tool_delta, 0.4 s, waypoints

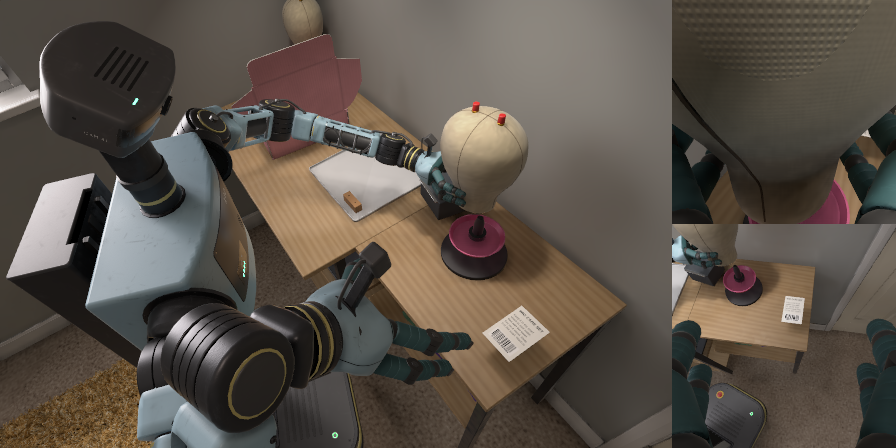R 15 405 204, 57 67 47, 63 1 -77, 112, tips 19 -66 131, 19 66 131, -19 66 131, -19 -66 131. L 215 705 671, 79 5 -61, -61 0 -79, 99, tips 18 57 131, 19 -58 131, -19 -49 133, -19 50 133. Base. Camera 934, -11 77 63, 99 14 0

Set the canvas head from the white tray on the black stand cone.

R499500500 L496518530484501501485t500478502i500534501m500525500r500474500 B500500500
